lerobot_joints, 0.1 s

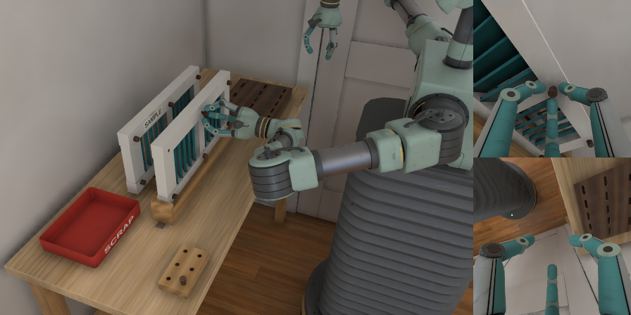R joints 121 55 -96 117 -108 123 -110, 394 -271 268, 0 0 -100, 64 -77 0, 62, tips 0 -39 147, 33 19 146, -34 20 147. L joints 79 35 -104 120 16 -108 -43, 625 135 193, 100 1 1, -1 0 100, 24, tips 0 20 147, 17 -10 147, -17 -10 146. Torso joints 342. Base. Camera 181 1078 847, 28 -74 -61, -93 -37 2
{"right_j1.pos": 121.4, "right_j2.pos": 55.3, "right_j3.pos": -96.0, "right_j4.pos": 116.9, "right_j5.pos": -107.9, "right_j6.pos": 123.4, "right_j7.pos": -109.6, "right_grip.pos": 44, "right_thumb_x.pos": 0.0, "right_thumb_y.pos": -39.2, "right_thumb_z.pos": 146.7, "right_index_x.pos": 33.2, "right_index_y.pos": 19.5, "right_index_z.pos": 146.3, "right_middle_x.pos": -33.6, "right_middle_y.pos": 19.8, "right_middle_z.pos": 146.7, "left_j1.pos": 79.4, "left_j2.pos": 34.9, "left_j3.pos": -104.5, "left_j4.pos": 120.3, "left_j5.pos": 15.6, "left_j6.pos": -108.4, "left_j7.pos": -42.5, "left_grip.pos": 17, "left_thumb_x.pos": 0.0, "left_thumb_y.pos": 20.2, "left_thumb_z.pos": 146.6, "left_index_x.pos": 17.4, "left_index_y.pos": -10.1, "left_index_z.pos": 146.8, "left_middle_x.pos": -17.4, "left_middle_y.pos": -9.7, "left_middle_z.pos": 146.1, "t1.pos": 341.7, "forward.pos": 0.0, "left.pos": 0.0, "turn_left.pos": 0.0}

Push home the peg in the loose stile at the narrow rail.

{"right_j1.pos": 121.4, "right_j2.pos": 55.3, "right_j3.pos": -96.0, "right_j4.pos": 116.9, "right_j5.pos": -107.9, "right_j6.pos": 123.4, "right_j7.pos": -109.6, "right_grip.pos": 44, "right_thumb_x.pos": 0.0, "right_thumb_y.pos": -39.4, "right_thumb_z.pos": 146.6, "right_index_x.pos": 32.8, "right_index_y.pos": 20.3, "right_index_z.pos": 146.1, "right_middle_x.pos": -33.8, "right_middle_y.pos": 19.7, "right_middle_z.pos": 146.8, "left_j1.pos": 78.1, "left_j2.pos": 35.0, "left_j3.pos": -102.9, "left_j4.pos": 122.9, "left_j5.pos": 17.5, "left_j6.pos": -112.0, "left_j7.pos": -42.6, "left_grip.pos": 17, "left_thumb_x.pos": 0.0, "left_thumb_y.pos": 20.4, "left_thumb_z.pos": 146.7, "left_index_x.pos": 17.6, "left_index_y.pos": -10.4, "left_index_z.pos": 146.9, "left_middle_x.pos": -17.6, "left_middle_y.pos": -9.7, "left_middle_z.pos": 146.1, "t1.pos": 341.7, "forward.pos": -0.1, "left.pos": 0.0, "turn_left.pos": 0.0}
